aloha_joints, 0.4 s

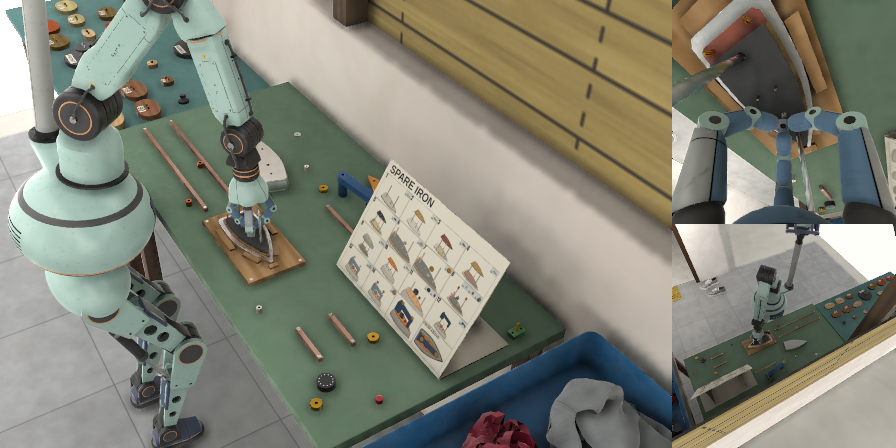R joints 45 25 132 12 15 4, 230 -273 52, 0 -6 -100, 50 -86 5, 14, tips 0 -16 132, 12 7 132, -13 7 132. Torso joints 276. Base. Camera -342 -1620 1246, 40 67 -63, 86 -51 0
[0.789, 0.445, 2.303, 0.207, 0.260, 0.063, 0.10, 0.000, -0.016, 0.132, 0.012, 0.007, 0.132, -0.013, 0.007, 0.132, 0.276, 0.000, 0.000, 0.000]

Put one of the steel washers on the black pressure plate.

[0.785, 0.465, 2.299, 0.220, 0.243, 0.053, 0.00, 0.000, -0.014, 0.130, 0.009, 0.005, 0.130, -0.009, 0.005, 0.129, 0.276, 0.000, 0.000, 0.000]
